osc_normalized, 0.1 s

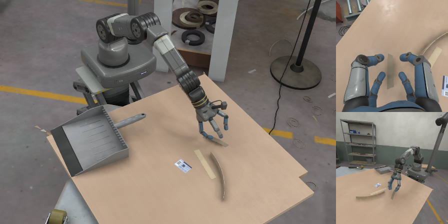R 641 102 76, 54 28 -79, -17 -88 -43, 49, tips 0 -31 123, 31 0 123, 0 31 123, -31 0 123. Camera 1468 -730 1300, -58 42 -70, 55 84 5

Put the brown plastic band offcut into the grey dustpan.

[0.009, 0.014, -0.057, 0.003, -0.005, 0.007, 0.21, 0.000, 0.000, 0.000, 0.000, 0.000, 0.000, 0.000, 0.000, 0.000, 0.000, 0.000, 0.000]
